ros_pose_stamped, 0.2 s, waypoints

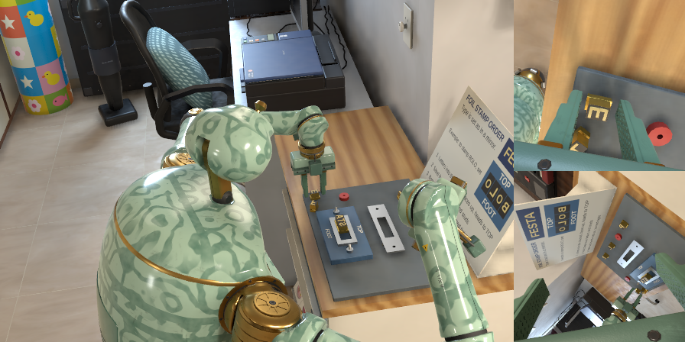R 504 -161 322, 53 53 -66, -68 -21 -71, 110. L 499 411 35, -1 0 -100, 98 -22 0, 36. Camera -98 -987 1096, 25 80 -54, 93 -36 -10
right_pose: {position: {x: 0.5037, y: -0.1613, z: 0.3220}, orientation: {x: -0.772, y: 0.485, z: -0.090, w: 0.401}}
right_gripper: {position: 0.1100}
left_pose: {position: {x: 0.4985, y: 0.4113, z: 0.0351}, orientation: {x: -0.781, y: -0.624, z: 0.003, w: 0.001}}
left_gripper: {position: 0.0360}

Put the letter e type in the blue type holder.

right_pose: {position: {x: 0.5038, y: -0.1614, z: 0.3219}, orientation: {x: -0.772, y: 0.485, z: -0.090, w: 0.401}}
left_pose: {position: {x: 0.4980, y: 0.4112, z: 0.0351}, orientation: {x: -0.781, y: -0.624, z: -0.001, w: 0.000}}
left_gripper: {position: 0.0000}
